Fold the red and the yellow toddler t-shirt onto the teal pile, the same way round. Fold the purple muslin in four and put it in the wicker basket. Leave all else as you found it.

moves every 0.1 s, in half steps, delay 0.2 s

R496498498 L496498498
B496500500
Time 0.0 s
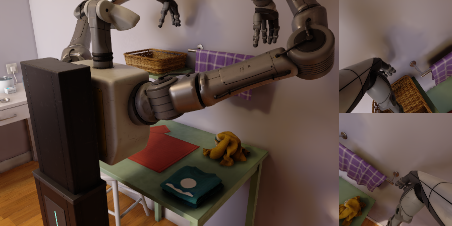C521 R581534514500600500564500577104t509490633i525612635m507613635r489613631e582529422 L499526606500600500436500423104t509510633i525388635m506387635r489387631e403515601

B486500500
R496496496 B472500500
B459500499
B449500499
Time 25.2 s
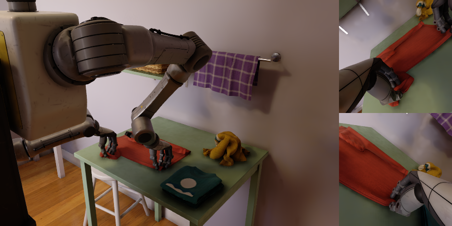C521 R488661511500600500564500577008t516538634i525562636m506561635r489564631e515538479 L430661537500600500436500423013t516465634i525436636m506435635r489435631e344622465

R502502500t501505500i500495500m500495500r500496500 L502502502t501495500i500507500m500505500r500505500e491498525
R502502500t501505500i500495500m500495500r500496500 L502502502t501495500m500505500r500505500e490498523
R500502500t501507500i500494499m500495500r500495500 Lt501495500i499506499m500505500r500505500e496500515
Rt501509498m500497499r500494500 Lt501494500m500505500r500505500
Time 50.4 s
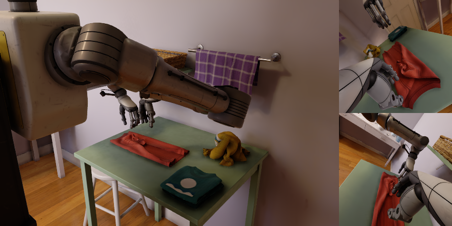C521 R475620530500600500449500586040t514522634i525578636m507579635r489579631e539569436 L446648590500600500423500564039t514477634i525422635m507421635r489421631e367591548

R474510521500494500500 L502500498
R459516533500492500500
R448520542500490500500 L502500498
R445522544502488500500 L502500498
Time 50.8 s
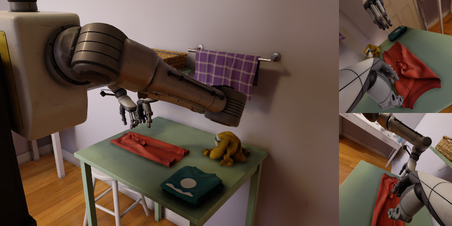C521 R471622533500600500447500585040t514522634i525578636m507579635r489579631e537570440 L446649590500600500423500564039t514477634i525422635m507421635r489421631e367591548

R445520544502488500500 L502502498
R447522544502488500500 L502502496
R448526542502488500500 L502502496
R448526544502488502500 L504502498
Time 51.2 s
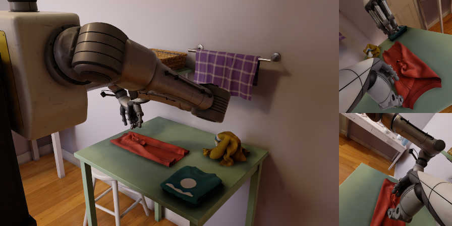C521 R459627543500600499440501580040t514522634i525578636m507579635r489579631e528572452 L446649590500600500423500564039t514477634i525422635m507421635r489421631e367591548

R448528542502486502500 L504502498
R450532542502484500500 L504502498
R452534541502486500500 L502504498
R454536539502490500500 L502504498
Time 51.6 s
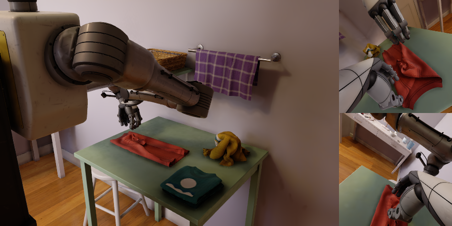C521 R448633553500600500432500573040t514522634i525578636m507579635r489579631e518573463 L447650590500600500423500564039t514477634i525422635m507421635r489421631e368591548

R456540537502492500500 L504506498
R458542537502494500500 L504506498
R460546537502494500500 L504508498
R467554530502492500500e426498536 L502512498
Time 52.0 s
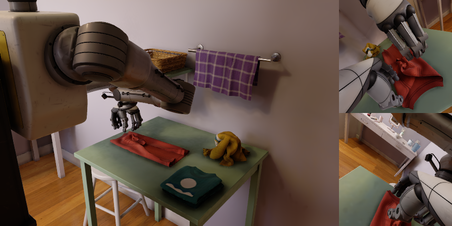C521 R438642563500600500426500568040t514522634i525578636m507579635r489579631e504573472 L448652590500600500423500564039t514477634i525422635m507421635r489421631e369591548

R476558519500492500500e433488534 L502518498
R489556507e446492524 L500526496
R498548500502500500500e459500513 L500528496
R502534498e468506505 L500526496
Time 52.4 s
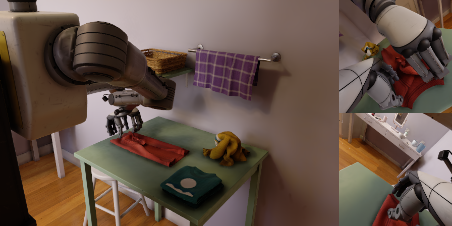C521 R432654569500600499423500564040t514522634i525578636m507579635r489579631e489573480 L448656590501600500423500564039t514477634i525422635m507421635r489421631e371592547

R500520496 L502520496
R499510494 L500510496
hold
Li500499501m500499501
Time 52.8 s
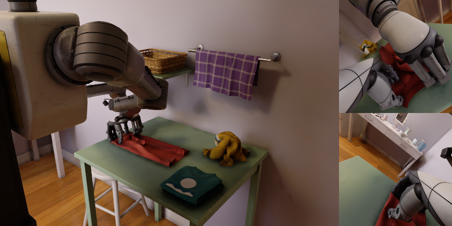C521 R432661569500600500423500564040t514522634i525578635m507579635r489579631e483573481 L448661590501600500423501564039t514477634i525422635m507422635r489421631e373592546

Ri500501500
Rt500501500i500499500m500499500r500499500 Lt500499500
R501502494t501505500i500496500m500495500r500495500 L500502498t501496500i500503500m500503500r500504500
R503502494m500495500 L502502496t501495500i500505500m500505500
R505502493i500496500m500495500r500495500 L503502494i500505500r500504500
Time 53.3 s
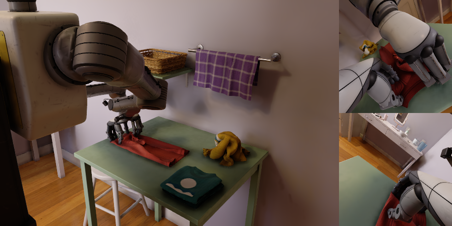C521 R432661569500600500423500564039t514522634i525577635m506578635r489578631e483574481 L448661590501600500423501564038t514477634i524423636m507422635r489421631e373592546

R503502492t501505500i500495500m500495500r500495500 Lt501496500i500505500m500504500r500504500
R503502492m500495500r500495500 L502502496t501496500i500505500m500504500r500504500
R503502492t501504500i500495500m500495500r500495500 L502502496i500506500m500504500r500504500
R503502492t501504500i500495500m500494500r500495500 L502504496t501496500i500506500m500504500r500504500
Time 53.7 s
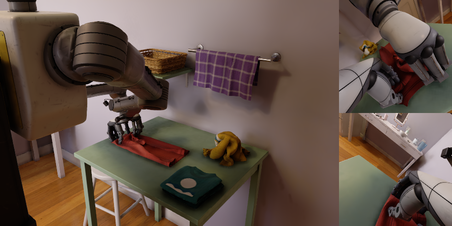C521 R433661569500600500423500564030t515526634i525572635m506572635r489572631e484574481 L449661589501600500423501564029t515472634i525427636m507427635r489426631e374593546

R505502491t501504500i500495500m500494500r500495500 L502504496t501496500i500506499m500504500r500504500
Rt501505500i500495500m500494500r500495500 L501502494t501496500i500506499m500504500r500504500
R505502491i500495500m500494499r500494500 L501502494t501496500i500506500m500504500r500504500
Rt501505500i500495500m500494499r500494500 L502502496t501496500m500504500r500504500
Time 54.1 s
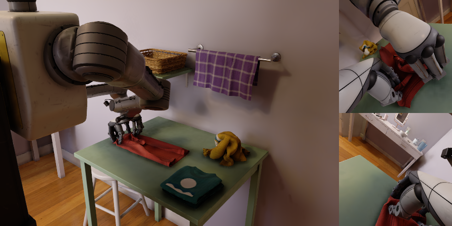C521 R433661568500600500423500564020t515530634i525566635m507566636r489566632e485574480 L450661589501600500423501564019t516468634i525433636m507432635r489431631e374593546

R503502492t501505500i500494500m500494500r500494500 L501502494t501496500i500505500m500504500r500504500
R503502492t501505500i500494500m500495500r500494500 L501504494t501496500i500506499m500504500r500504500
R505502491t501505500i500494500m500494500r500494500 L501504494t501496500i500506499m500504500r500504500
Rt501506500i500493499m500493499r500495500 Lt501496500i500506500m500504501r500504500
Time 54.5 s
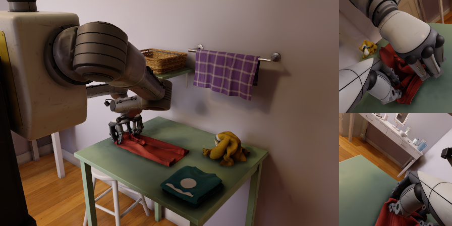C521 R434661567500600500423500564009t516535634i525560636m507559636r489558632e487574480 L451661588501600500423501564008t516463634i525439636m507437635r489437631e374593546

Rt501506500i500493498m500493499 Lt501495500i500505500m500504500r500504500
Rt501503499i499495498m500496498 Lt501494500i500500499m500505500r500504500
Rt502513496i497491497m499494497 L498504498t501493499m500506499r500505500
Rt503525491i496485494m499491495 Lt501492499m500506500r500505500
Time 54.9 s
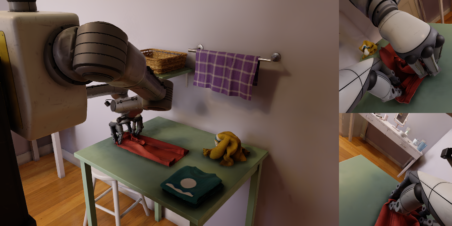C521 R435661567500600500423500564003t516536635i526556636m507555637r489552632e488574480 L451661588501600500423500564002t517461635i525444636m507442635r489442631e375593545

Rt504534486i495480491m499489494 Lt501494498i499503499m500502499r500505500
Rt504533486 Lt502482494i498509497m499505497
Rt504533486 Lt503472488i497515494m499508495
Rt504533486 Lt504467485i496518493m499510495
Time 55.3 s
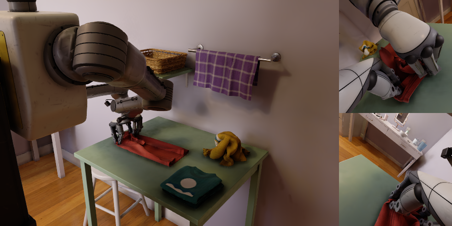C521 R435661567500600500423500564000t516538635i525554636m508555636r489552632e488574480 L451661588501600500423500564000t517459635i525442635m507443636r489448631e375593545

Rt504532486i496481491 Lt504467485
Rt504532486 Lt504468485
R501498494502500498500t504532486m497488494 L502498496502500498500t504468485i498518492
R503488492508500495500t504532486 L503490494508500495500t504468485
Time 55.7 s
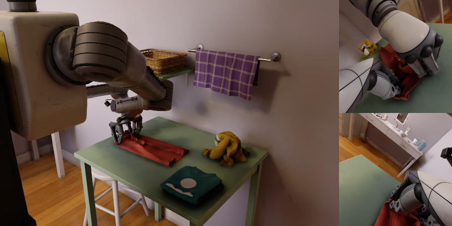C521 R435661567500600500423500564000t516538635i525554636m508555636r489552632e488574480 L451661588501600500423500564000t517457635i523443636m507444635r489449631e375593545

R507476489511500493500t504532486 L505476489511500491500t504468485
R508462483513500491500t504532486e545488489 L508460485515500488500t504469485
R512454479515500488500t504532486e551488484 L512454481515500488500t504469485i493515493
R513454476515500488500t504532486e546496479 L516454480513500489500t504469485
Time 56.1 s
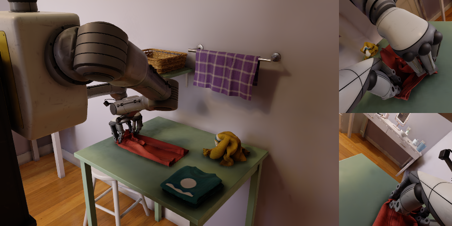C521 R436659566504600504423500564000t517539635i526554636m505554636r489552632e492573478 L452659587504600504423500564000t517456635i529445635m507444635r489449631e371595544

R518456480513500491500t504532486e540500478 L518456480511500489500t504469485
R520456482511500493500t504532486e538498480 L518458480511500491500t504469486
R522458479511500493500t504532486e536496482 L522460479511500491500t504469486
R524462477509500491500t504532486 L524460479509500493500t504469486
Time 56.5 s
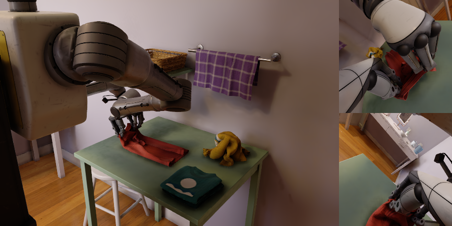C521 R440648563513598516423500564000t517539635i526554636m505554636r489552632e503572474 L456648584513598515423500564000t517456635i528444635m507444635r489449631e364597541

R525464475507500493500t504532486 L526462477507500493500t504469485
R527466475t504532486 L529466475t504469485m499510495
R531470474t504532486 L531470474t504469485
R533472474t504532486 L533472474t504469485
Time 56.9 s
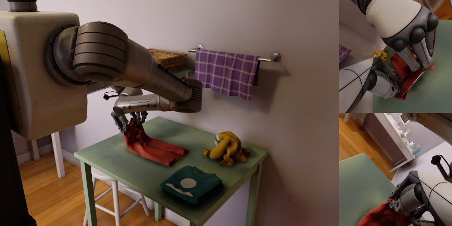C521 R444641559517596521423500564000t517539635i526554636m505554636r489552632e511571469 L460641580518596521423500564000t517456635i528444636m507444635r489449631e362599540

R535474474500500498500t504531486 L533474472t504469485
R535476472t504531486 L535474472502500498500t504469485
R531478474t504531486 L531476474t504469485
R530480477502500500500t504531486 L528482477t504469485
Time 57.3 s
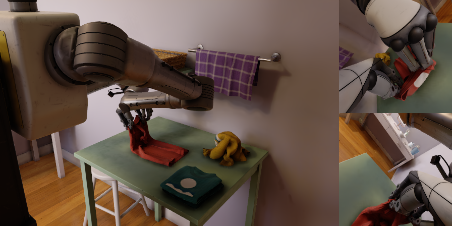C521 R452635553518596522423500564000t517539635i526554636m505554636r489552632e520568464 L468635574518596522423500564000t517456635i528444636m507444635r489449631e366599540

R524486481t504531486 L522486481t504469485
R518490484t504531486 L519488486t504469485
R509492489t504531486 L511492491t504469485
Rt504531486 L503496494t504469485
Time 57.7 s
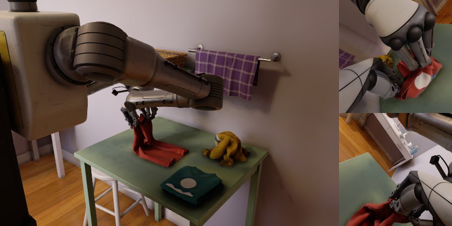C521 R458631549518596523423499564000t517540634i526555636m505552635r489552632e526565459 L474631570519596522423500564000t517456635i528444636m507444635r489449631e370599540

Rt504531486 Lt504469485
Rt504531486 Lt504469485
Rt504531486 Lt504469485
Rt504531486 Lt504469485
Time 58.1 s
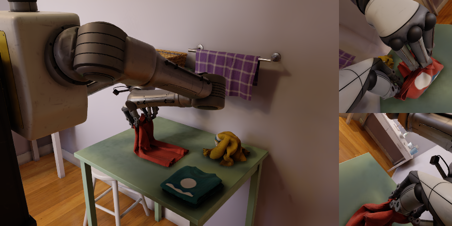C521 R459631549518596523423500564000t517540634i526555636m505552635r489552632e527565458 L475631570519596522423501564000t517456635i528444636m507444635r489449631e371599540

Rt504531486 Lt504469485
Rt504531486 Lt504469485
Rt504531486 Lt504469485
Rt504531486 Lt504469485
Rt504531486 Lt504469485
Rt504531486 Lt504469485
R507498493t504531486 L507498493t504469485
R515498486t504531486 L515498486t504469485
R526500479t504531486 L526498479t504469485
R537502472t504531486 L537500472t504469485
R543504469t504531486 L541504467t504469485
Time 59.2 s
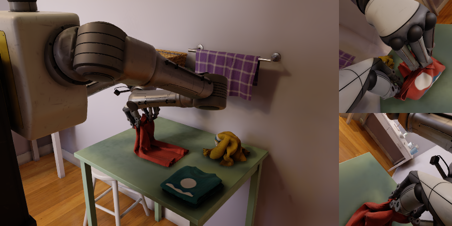C521 R460631548518596523423500564000t517540634i526555636m505552635r489552632e528565457 L476631569519596522423501564000t517456635i528444636m507444635r489449631e372599540

R543506467t504531486 L541504467502500500500t504469485
R541508467t504531486 L541506469t504469485
R539508470t504531486 L541508469t504469485
R539510472498500500500t504531486 L539510470498500500500t504469485e542506483
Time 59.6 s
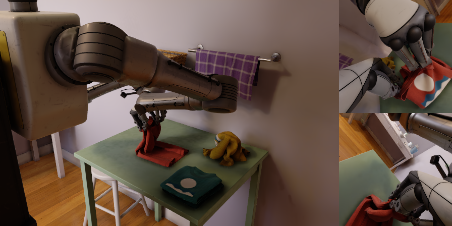C521 R469632542518596523423500564000t517540634i526555636m505552635r489552632e534564450 L484632563519596522423500564000t517456635i528444636m507444635r489449631e379600538

R539514472494500503500t504531486 L539512472496500502500t504469485
R537518472494500505500t504531486 L537518474496500504500t504469485
R535522474494500505500t504531486e516482484 L535522474496500504500t504469485
R533526474494500505500t504531486e515482486 L533526474496500502500t504469485
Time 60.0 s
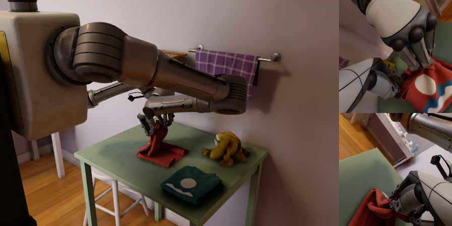C521 R478635535517596521423500564000t517540634i526555636m505552635r489552632e539562443 L494635556518596521423500564000t517456635i528444636m507444635r489449631e387601535

R534528476494500503500t504531486 L534526476496500502500t504469485
R532532478492500505500t504531486 L532530478494500505500t504469485
R528534481493500507500t504531486 L528532479492500505500t504469485
R526536481491500507500t504531486 L526534483491500507500t504469485
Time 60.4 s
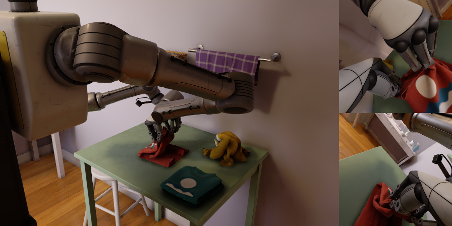C521 R486641530514598517423500564000t517540634i526555636m505552635r489552632e543559438 L502641551515597518423500564000t517456635i528444636m507444635r489449631e395601532

R524538481489500507500t504531486 L524536483489500507500t504469485e544482497
R521536486489500507500t504531486 L519536486491500507500t504469485e537476508
R513532491491500507500t504531486 L513532489493500507500t504469485e531478509
R507526493492500505500t504531486 L508524495494500505500t504469485
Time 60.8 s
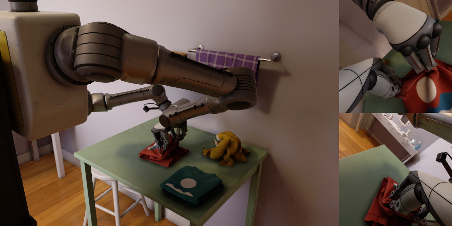C521 R491650526508599510423500564000t517540634i526555636m505552635r489552632e544556439 L508650547509599510423500564000t517456635i528444636m507444635r489449631e403599530

R504518496494500505500t504531486 L504518496494500503500t504469485
R500510496t504531486 L500510496496500502500t504469485
Rt504531486 Lt504469485
Rt504531486 Lt504469485
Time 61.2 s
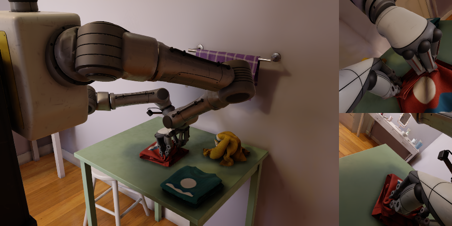C521 R493655525504600506423499564000t517540634i526555636m505552635r489552632e543553444 L509655546505600506423500564000t517456635i528444636m507444635r489449631e408596531

Rt504531486 Lt504469485
Rt504531486 L498498500t504469485
Rt504531486 Lt504469485
Rt504531486 Lt504469485
R494500499t504531486 Lt504469485
Rt504531486 Lt504469485
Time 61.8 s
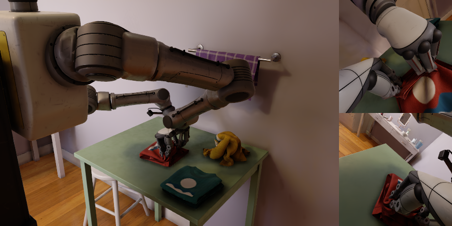C521 R493655525504600505423500564000t517540634i526555636m505552635r489552632e542552444 L509655546505600505423500564000t517456635i528444636m507444635r489449631e409595531

Rt504531486 Lt504469485
Rt504531486 Lt504469485
Rt504531486 Lt504469485
Rt504531486 Lt504469485
Rt504531486 Lt504469485
Rt504530487i494482492m501492496 Lt504470486
Rt502519492i497491496m501500498r500507501 Lt502481492i495508496m499502498r500493501
Rt499498498i499509500m501511500r500517501 Lt498505498i498491500m500489499r500483501
Rt497482500i499521500m499523501r500525500 L498500500498500500500t497520500i498480500m500483500r500472502
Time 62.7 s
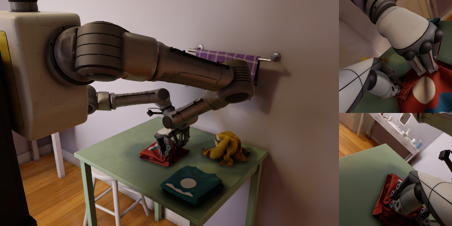C521 R493655525504600505423500564000t517540634i526555636m505552635r489552632e542553444 L509655546505600505423500564000t517456635i528444636m507444635r489449631e409595531

R496500498498500500500t496479501i500523500m500525501r500517500 Lt496525500i499482500m500479500r500481500
Rt497483501i498518499m500519500r500508499 L498498500498500502500t496524500i499484500r500492499
R496498498498500502500t499494500i498508499m500507499r500505499 Lt498514499i499493500m500493500r500496498
R496498498 L498498498t500502500r500497499
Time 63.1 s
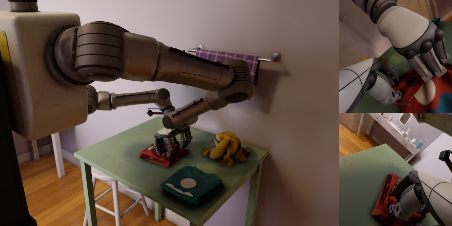C521 R493656525504600505423500564030t515527634i526573636m506573636r489575632e542552445 L509655546504600505423501564028t515471634i526427636m507427635r489423633e409595531

Rm500499500 Lt501497501
R496498498i500499500 L498498498498500500500t501495501
R496498498498502500500t500501500 Lt500495500i500503500m500501500r500503500
L498498500t501492499i500506499m500502500r500506500
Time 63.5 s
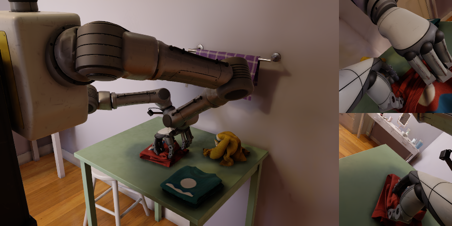C521 R493656525503600504423500564043t514521634i524581635m506580635r489580631e542551446 L509656546504600504423500564045t513481634i525420636m506420635r489420631e409595531

R496498498498500502500 L496498500500500502500t500495499i500505499r500507500
Lm500502500r500505500
Lr500503500
Lt499501500
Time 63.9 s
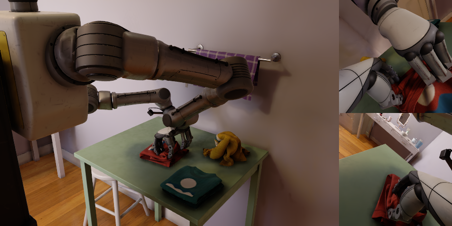C521 R493656525502600503423500564042t514522634i524580635m507580635r489580631e541550447 L509656546503600503423500564034t515474634i525425635m506422635r489425631e410594531

Lr500501500
Lt500502500r500501500
R498498496 L500498498
R503500492 L505498493
R511500487 L513500489
R520500480 L520500482i500499500
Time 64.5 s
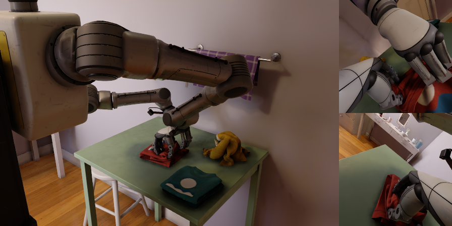C521 R493656525501600503423499564042t514522634i524580635m507580635r489580631e541550448 L509656546502600503423500564034t514475633i525426635m506423635r489429631e410594531

R525500475 L527500475i500499501
R529500473502500498500e511484489 L529500471
R527498471e512486483 L529496471502500498500
R527494471502500498500e514488478 L529494473t500503501i500496500m500497501r500491500
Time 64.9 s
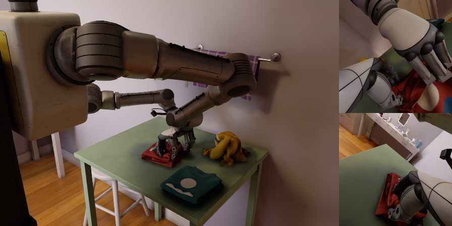C521 R496656522501600503423499564042t514522634i524580635m507580635r489580631e543548445 L513656544502600503423500564035t514476633i525425635m506423635r489429631e414593529

R523492471504502498500 L527490475504500496500
R513484476506508495500 L518484478506500495500m500498500
R502476478506512495500 L506478483507500493500
R492468481508516495500 L495472490507500493500r500499500
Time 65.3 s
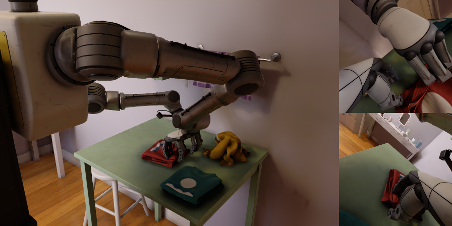C521 R504655516503600505423499564042t514522634i524580635m507580635r489580631e547546439 L520655537504600504423500564041t514478634i525421636m506421636r489422631e419592526

R488462485508518497500 L491468495506500495500
R487460489508516497500 L490468497504500496500
R489460489506514497500 L490468499504500496500e484494520
R489462489506512497500 L490468499504500498500e483488530
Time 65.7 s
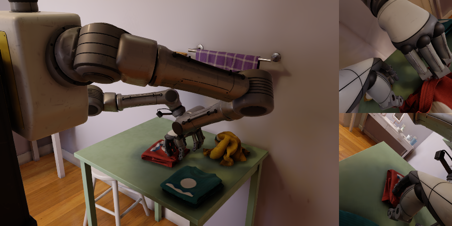C521 R504649512507599509431498572042t514522634i524580635m507580635r489580631e550555422 L521650535508599509423500564042t514479634i525420636m506421635r489420631e416595526

R487462489506512499500 L490468499504500498500e487488526
R489466489504510500500 L490472499502500498500e488492519
R491470491502508498500 L490476501502500498500e490490519
R491478493502506498500 L492482501e492488519
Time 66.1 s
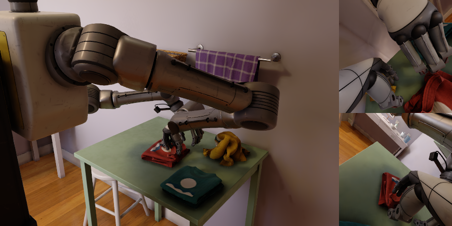C521 R502641510509599512438496579042t514522634i524580635m507580635r489580631e550560412 L520644535510599512423500564042t514479634i525420636m506421635r489420631e411594531

R493484495 L492488501500500498500e494488517
R496490496 L494492501
hold
hold
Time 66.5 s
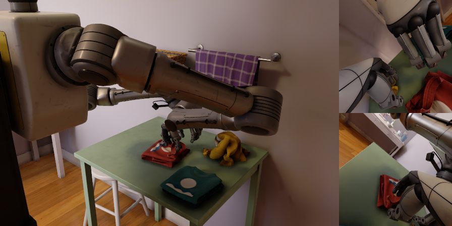C521 R501636509511599513442496581042t514522634i524580635m507580635r489580631e550561409 L518640535511598513423500564042t514479634i525420636m506421635r489420631e409592535

L498498498
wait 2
L496498500
R496498502
L496498500
hold
